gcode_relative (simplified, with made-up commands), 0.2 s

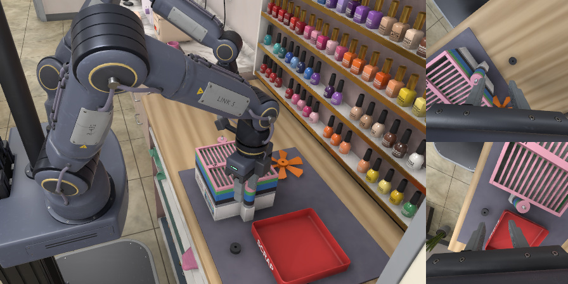R 425 -294 174, 0 0 -100, 87 50 0, 43. L 484 3 173, 0 0 -100, 61 79 0, 43. Base. Camera 141 -803 755, 29 74 -61, 94 -34 3

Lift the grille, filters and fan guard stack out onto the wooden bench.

T1 G91 G1 X19.2 Y23.2 Z-0.2 A0.0 B0.0 C-14.8 S42.7
T2 G91 G1 X-6.8 Y-18.4 Z-0.1 A0.0 B0.0 C-20.8 S43.5
